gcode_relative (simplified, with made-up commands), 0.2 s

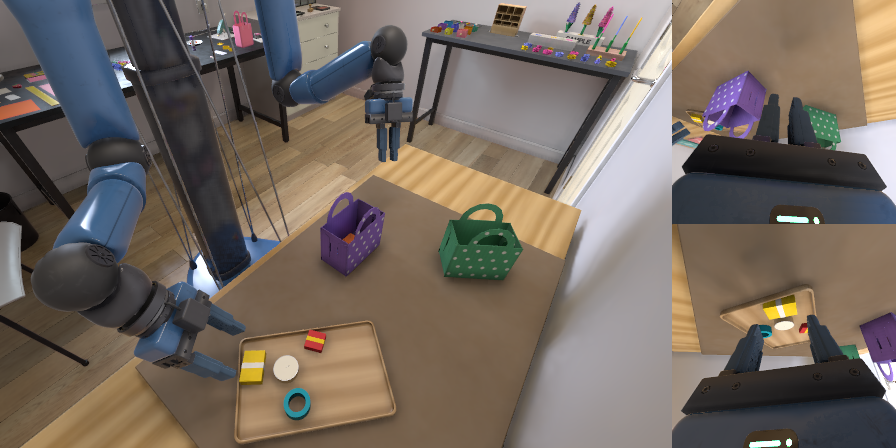R 513 -319 77, 44 37 -82, -64 77 0, 59. L 460 186 160, 31 -27 -91, 65 76 0, 16. Base. Camera 768 -385 552, -45 56 -69, 77 64 2

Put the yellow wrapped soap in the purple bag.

T1 G91 G1 X12.4 Y10.2 Z-21.4 A0.0 B0.0 C1.0 S59.2
